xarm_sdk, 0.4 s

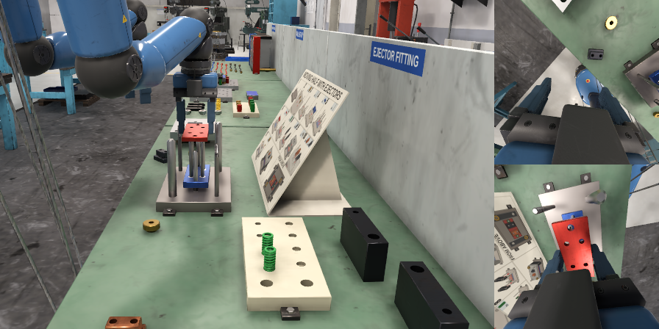R 415 12 158, 0 0 -100, -82 57 0, 55. L 417 336 182, 0 0 -100, 0 -100 0, 94. Base. Camera -106 -860 398, 58 76 -31, 80 -60 2
right.set_servo_cartesian([415.0, 12.4, 157.8, -179.9, 0.2, -124.9])
right.set_gripper_position(500)
left.set_servo_cartesian([417.3, 335.6, 181.8, -180.0, 0.0, 0.0])
left.set_gripper_position(850)
base.move(0.0, 0.0, 0.0)

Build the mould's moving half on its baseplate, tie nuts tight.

right.set_servo_cartesian([415.6, 12.6, 134.7, -179.9, 0.2, -124.5])
right.set_gripper_position(412)
left.set_servo_cartesian([417.2, 335.4, 181.9, -180.0, 0.0, 0.0])
